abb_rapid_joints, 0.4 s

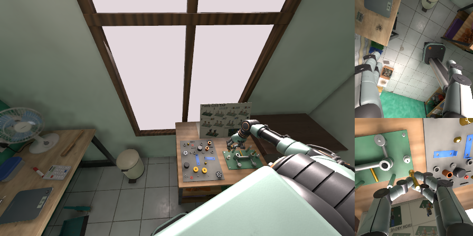R joints -16 59 78 73 -67 -76, 347 -559 121, 6 15 -99, 48 86 16, 0, tips 0 -8 144, 12 8 147, -12 2 144. L joints 24 82 114 -87 115 -63, 388 451 522, 1 -1 -100, 0 -100 1, 126, tips 0 75 145, 12 -74 147, -12 -74 147. Torso joints 899. Base. Head -26 46. Camera 124 -36 862, 63 -30 -72, -43 -90 0
T_ROB_R: MoveAbsJ [-15.8,59.2,78.1,72.7,-67.1,-75.9], vmax, fine, tool0;
T_ROB_R: g_MoveTo 0.0;
T_ROB_R: Set_thumb [0.0,-8.5,144.1];
T_ROB_R: Set_index [11.5,8.2,146.5];
T_ROB_R: Set_middle [-11.5,1.7,144.0];
T_ROB_L: MoveAbsJ [24.5,81.7,114.2,-86.8,114.6,-63.3], vmax, fine, tool0;
T_ROB_L: g_MoveTo 126.1;
T_ROB_L: Set_thumb [0.0,75.1,145.4];
T_ROB_L: Set_index [11.5,-74.1,146.5];
T_ROB_L: Set_middle [-11.5,-74.1,146.5];
Set_torso [898.8];
Set_base [0.0,0.0,0.0];
Set_head [-25.7,45.9];

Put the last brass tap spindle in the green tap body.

T_ROB_R: MoveAbsJ [-23.8,66.1,72.4,85.8,-61.5,-87.3], vmax, fine, tool0;
T_ROB_R: Set_thumb [0.0,-2.5,142.1];
T_ROB_R: Set_index [11.5,-1.8,142.5];
T_ROB_R: Set_middle [-11.5,-0.1,143.5];
T_ROB_L: MoveAbsJ [24.6,81.6,114.1,-86.9,114.8,-63.3], vmax, fine, tool0;
Set_base [-0.1,-0.1,0.0];
